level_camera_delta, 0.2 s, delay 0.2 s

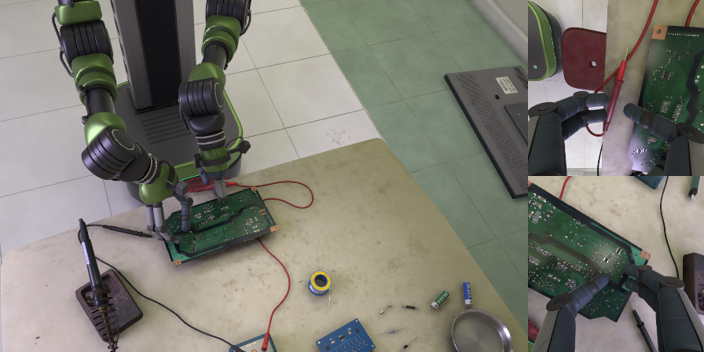R -107 930 462, 34 80 -48, -54 -25 -80, 21, tips 0 -19 145, 12 19 147, -12 19 147. L -41 961 590, 0 100 -5, 38 -4 -92, 19, tips 0 18 129, 12 -18 130, -12 -18 130. Camera 971, 6 84 55, 100 -8 0

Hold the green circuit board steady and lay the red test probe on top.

R499506501500500501507t500492503i500500500m500500500 L500512499501501499499t500500501i500501501m500501501
